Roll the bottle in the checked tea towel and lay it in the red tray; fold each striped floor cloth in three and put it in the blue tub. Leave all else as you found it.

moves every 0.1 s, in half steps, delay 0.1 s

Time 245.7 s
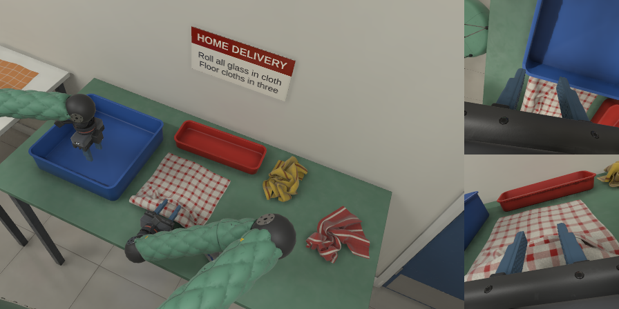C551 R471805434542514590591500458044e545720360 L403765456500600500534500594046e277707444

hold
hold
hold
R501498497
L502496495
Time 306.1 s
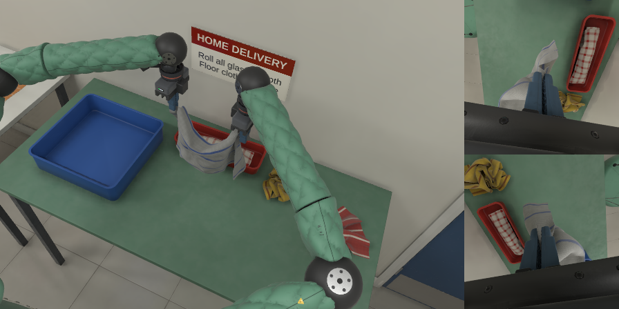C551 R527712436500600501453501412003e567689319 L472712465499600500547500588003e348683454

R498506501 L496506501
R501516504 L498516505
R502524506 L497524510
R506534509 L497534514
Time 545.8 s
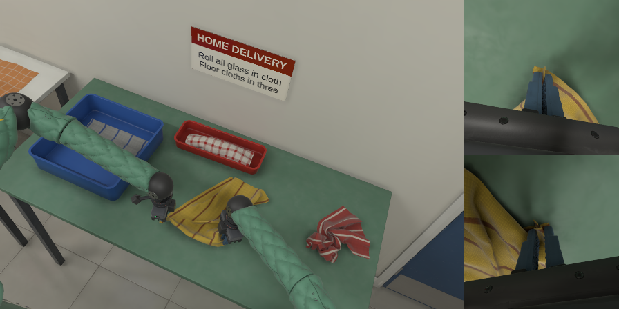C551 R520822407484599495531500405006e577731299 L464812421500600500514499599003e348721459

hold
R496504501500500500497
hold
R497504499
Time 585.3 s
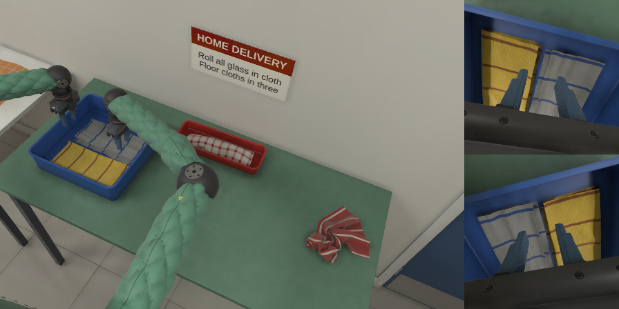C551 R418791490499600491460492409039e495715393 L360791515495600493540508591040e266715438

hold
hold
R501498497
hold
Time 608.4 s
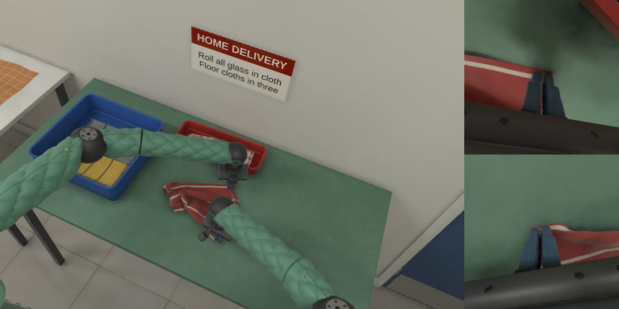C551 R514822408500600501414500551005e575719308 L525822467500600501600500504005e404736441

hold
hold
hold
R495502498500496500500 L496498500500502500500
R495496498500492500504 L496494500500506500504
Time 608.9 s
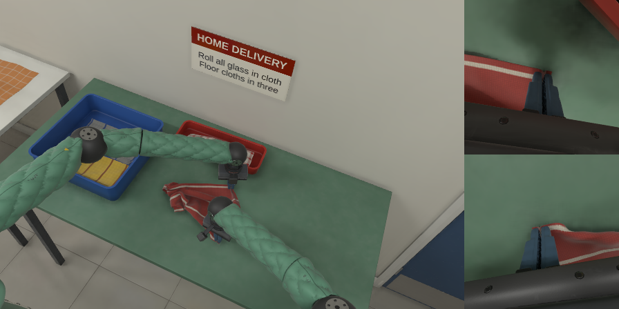C551 R514822408501600500414501551002e575719308 L525822467500600501600500504002e404736441

R495486498498484501500 L496484501500510500500
R494474496498478501500 L495472504500514500500
R493462494500474500500e499484503 L494460502500518500500
R491456495500470500500e498482505 L494456500500520500500
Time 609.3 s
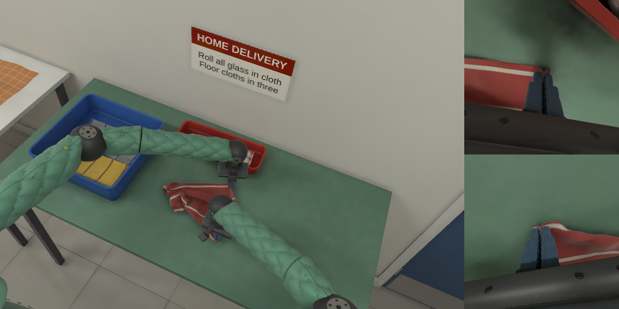C551 R514819408500600500408500540002e575718308 L525819468500600501600500495003e403735442

R491454495500468500500e499482503 L494454500500518500500
R491452495500470500500 L491454504500514500500
R491446495500476500500 L486444503499504498500
R491442493500482500500 L479440502499492498500e493478505
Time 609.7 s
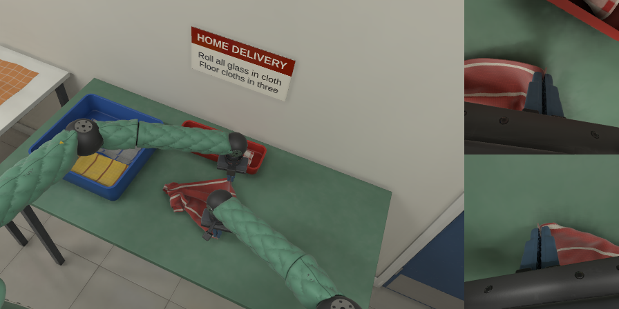C551 R513809407500600500402500518002e576713306 L524809468500600501599500484003e401730443

R489436494500484500500 L468436502500486500500e486470508
R488434492499486498500 L461432498498486501500e480470510
R488430492499486498500 L452430499498486501500
R488430492498484501500 L451430500500484500500
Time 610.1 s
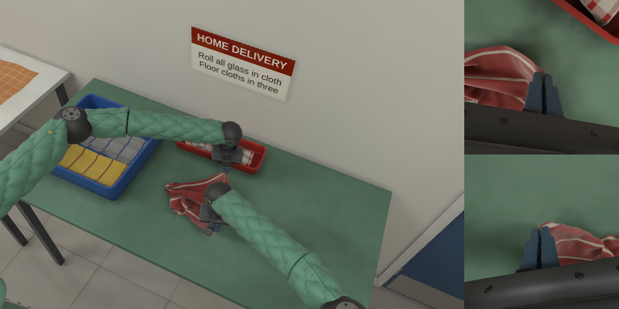C551 R511796405501600501400501507002e576707303 L517796469500600500600500493003e394721447

R489428494498484501500e497474499 L446430500500484500500
R491432493500486500500e496470500 L447430497498486501500
R491432493500484500500e497478499 L448432495498484501500
R491434493500482500500e496482501 L450434494500482500500
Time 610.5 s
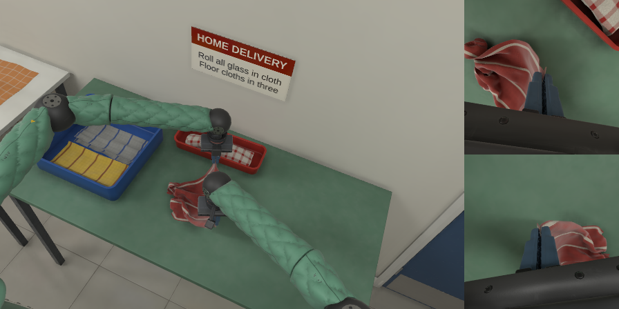C551 R509782404500600500400500496002e576700300 L507781469500600500600499504003e382713452

R491436493500480500500 L447436491500480500500
R491440495500480500500 L446438489498478501500
R493436494498478501500 L444436488498476501500e464470506
R493438494499476498500 L442438484498478501500
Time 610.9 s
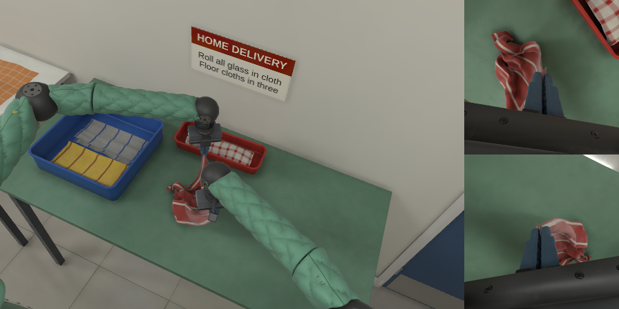C551 R508768403500600500402500480002e576696298 L496768467501600500598499520003e370705455

R493438494499476498500 L441438480500478500500
R492440497500478500500 L442440478500478500500
R492442497500478500500e494482507 L442442478498478501500
R491442495500478500500e494480507 L441442476498476501500e459472499
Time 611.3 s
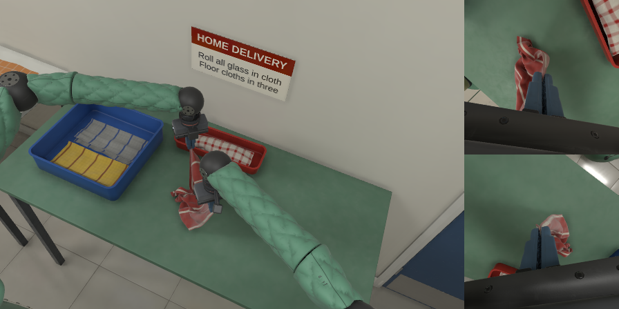C551 R507756402500600500407500464002e575691296 L484755463501600501593499536003e358698456

R491444495498478501500e495486509 L444444473500476500500
R493444494500476500500e494484507 L445444470500478500500
R493448492500476500500e495490509 L447448465498478501500
R490450491499478498500e495492510 L449450462498478501500
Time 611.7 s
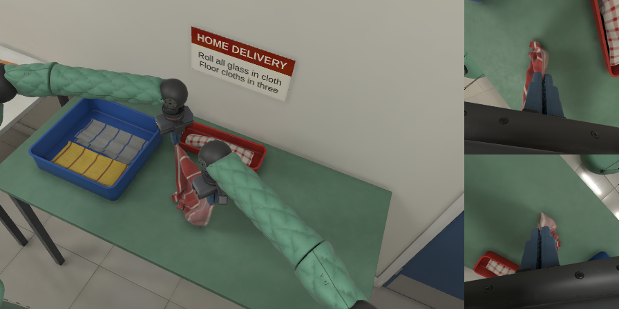C551 R506744401500600500414500448002e574686295 L472744457501600501586499551003e346690456

R488448492500478500500e495488509 L450448460498476501500
R488448492500478500500e495488509 L448448456500478500500
R487446490500478500500e495488509 L447446452500478500500
R487446488499478498500e495486509 L448446450498478501500
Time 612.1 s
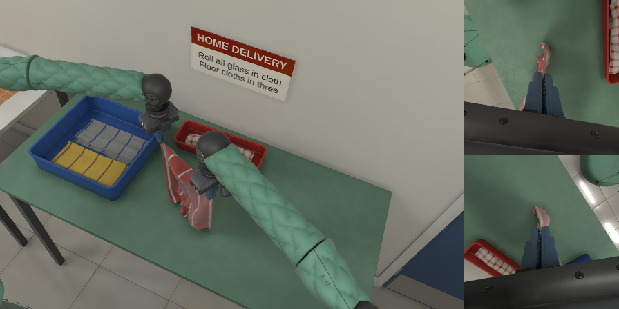C551 R504734399500600500424500435002e574683294 L462734448501600501576499565003e336684454

R489450487499478498500e495488509 L449450447498476501500
R487456488500478500500e497494508 L449456447498478501500
R486462486500476500500e497494508 L452462448500478500500
R486470486498478501500e497494508 L456470449500478500500
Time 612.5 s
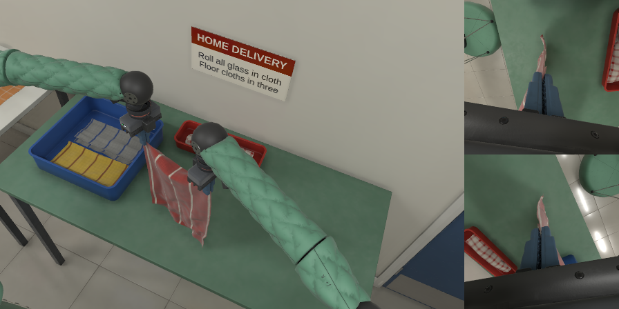C551 R502724397501600500436501423002e573680293 L451724437501600500564499577003e326678452

R486478486498480501500 L461480451498478501500
R485486484500480500500 L464488452498480501500
R484494482500484500500 L465492456498486501500
R484498481500490500500 L468496457500490500500
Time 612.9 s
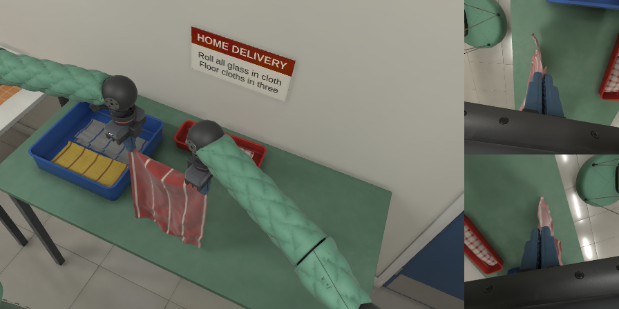C551 R500720394500600500448500415002e573679292 L444721427500600500552499585003e320674450

R482500477500492500500 L471500458500492500500
R482500477500492500500 L474502461500492500500e490498497
R483500479500492500500 L478502466498492501500e493496498
R484502481500492500500 L482500471500492500500
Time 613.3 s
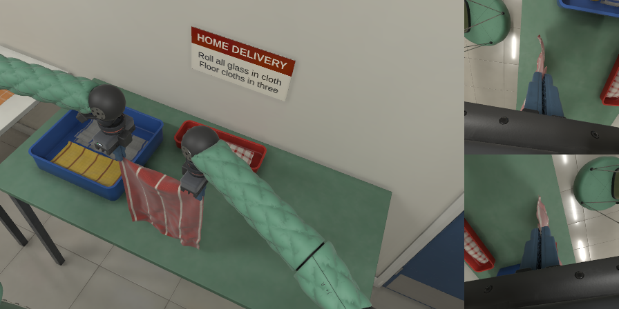C551 R496721390500600500453500411002e573679291 L438721419500600501547499588003e316673449

R488502485 L485502478
R492502490500498500500 L490502487500498500500
L495500493498498501500
L497498497
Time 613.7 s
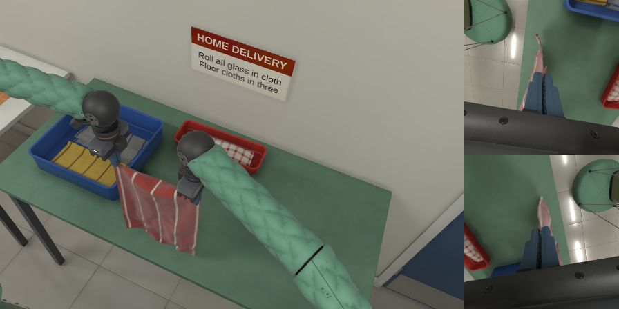C551 R495722387500600500456500410002e574680290 L436722415500600501544499590003e314672448

hold
hold
hold
hold
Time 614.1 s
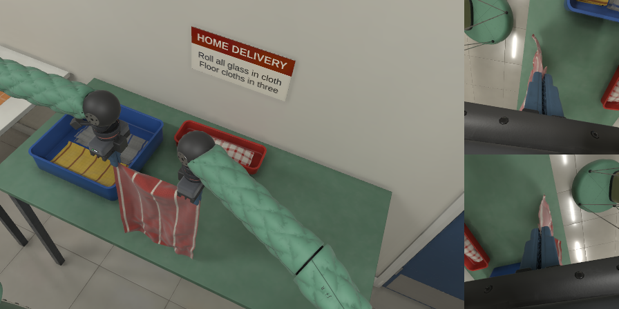C551 R495722387500600500456500410002e574680290 L436722415500600500544500590003e314672448

R495496498 L496498500
R493496498 L494498500
R494496500
hold
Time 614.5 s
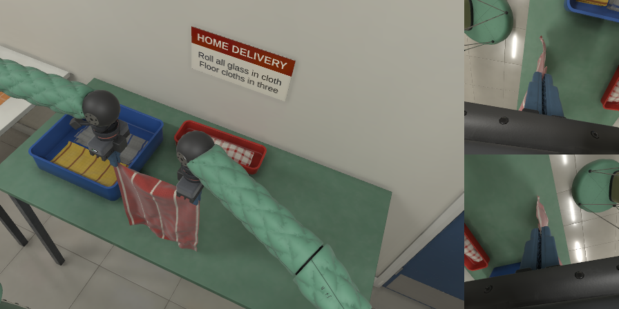C551 R494722387500600500456500410002e574680290 L435722415500600500544500590003e314672448

L495498498
hold
hold
hold
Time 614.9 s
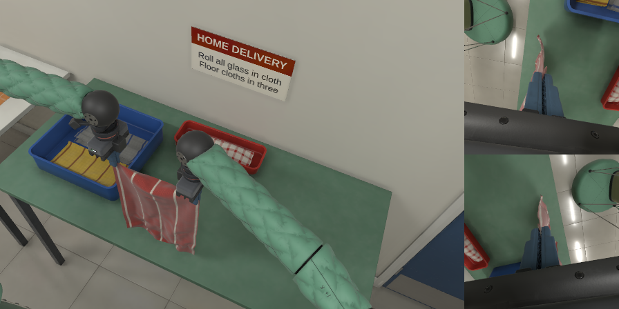C551 R494722387500600500456500410002e573680290 L435722415500600500544500590003e314672448

hold
hold
hold
hold
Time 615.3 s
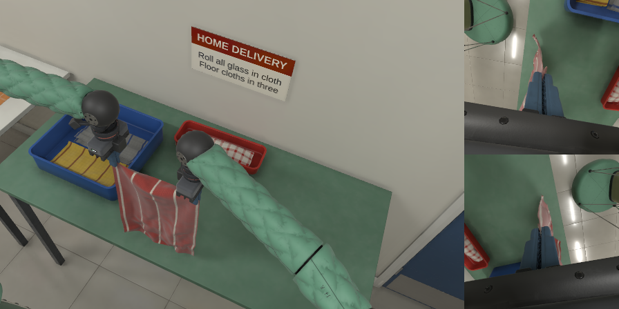C551 R494722387500600500456500410002e573680290 L435722415500600500544500590003e314672448

hold
hold
hold
hold
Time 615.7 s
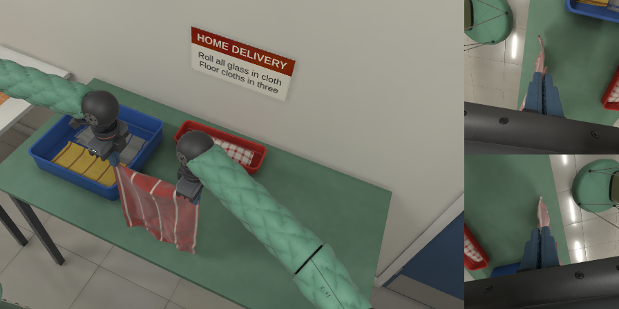C551 R494722387500600500456500410002e573680290 L435722415500600500544500590003e314672448

hold
hold
hold
hold
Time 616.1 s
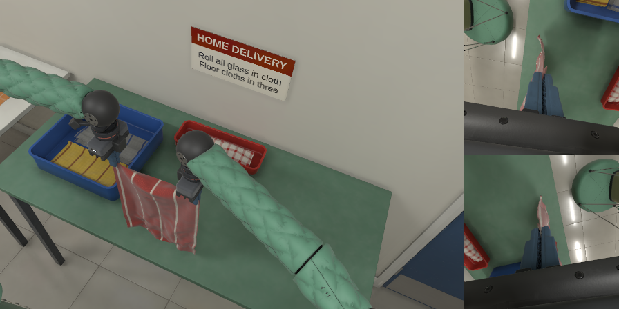C551 R494722387500600500456500410002e573680290 L435722415500600500544500590003e314672448

hold
hold
hold
hold
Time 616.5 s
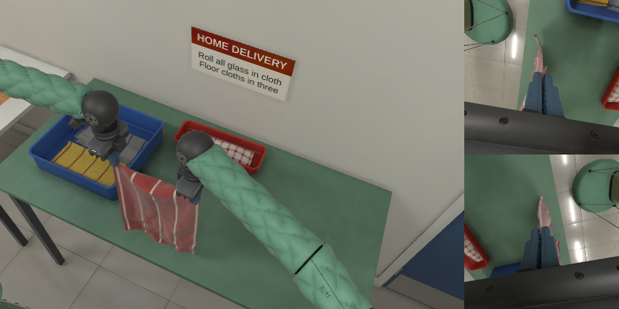C551 R494722387500600500456500410002e573680290 L435722415500600500544500590003e314672448

hold
hold
hold
hold
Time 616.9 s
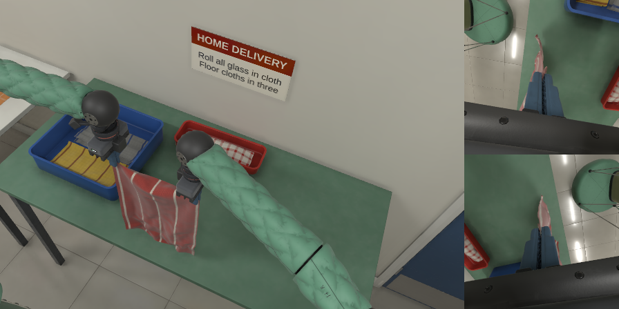C551 R494722387500600500456500410002e573680290 L435722415500600500544500590003e314672448

hold
hold
hold
hold
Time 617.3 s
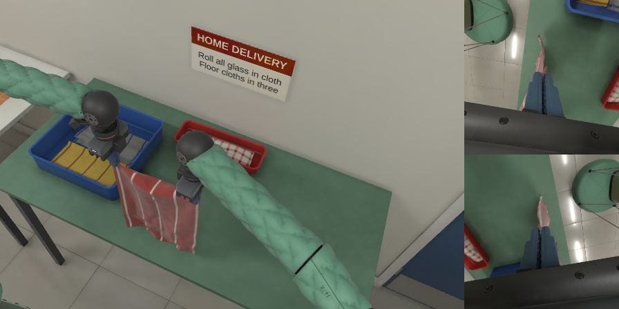C551 R494722387500600500456500410002e573680290 L435722415500600500544500590003e314672448

R493500494 L495500493
R490502487 L491502488
R487506479 L488508481
R483512474 L483512474
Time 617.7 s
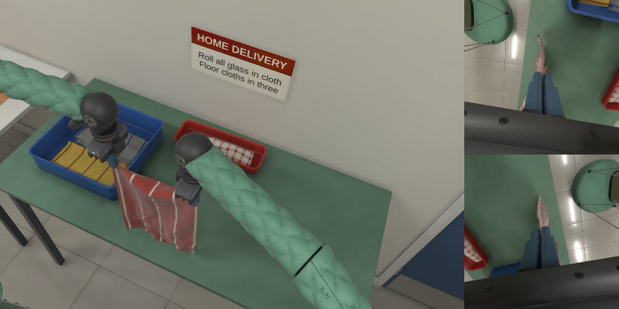C551 R493723386500600500456500410002e574680290 L434723414500600500544500590003e313672448

R483518472e501506497 L483518472
R487518477 L487520477
R490520485 L490522485
R493522494 L495520493
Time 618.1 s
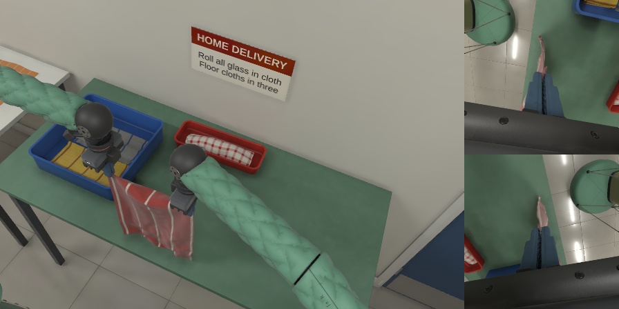C551 R491727380500600500456501410002e574681287 L432727409500600500544500590003e312674448

R500522504 L502520506e507512506
R505520513 L505522513
R507522519 L507522519
R509524522 L509524522
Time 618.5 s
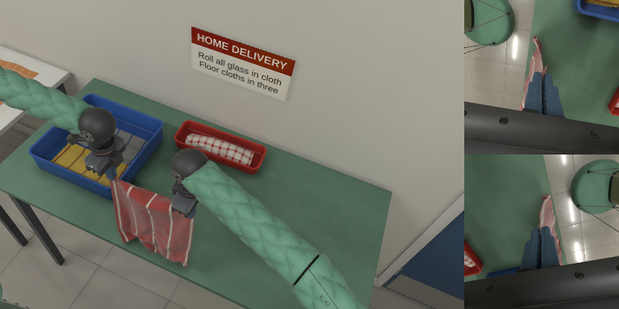C551 R492732382500600500456500410002e575683288 L433732410500600500544500590003e313676449

R510524526 L510524526
R511524528 L511524528
R512528532e498512527 L512528532
R516528535 L514530535
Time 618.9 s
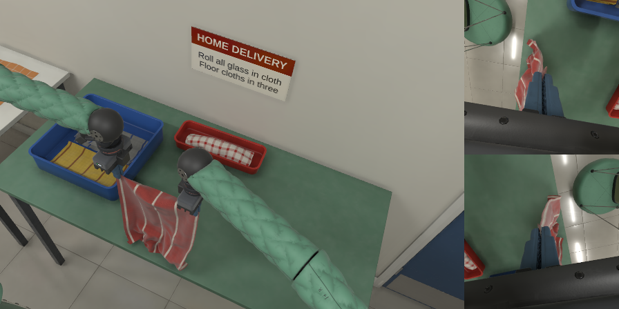C551 R495738388500600500456500410002e575686291 L436738417500600500544500590003e314680451

R517528536 L515530537e516520509
R515532537 L517532536
R517534536 L517534536
R517538538 L517540538
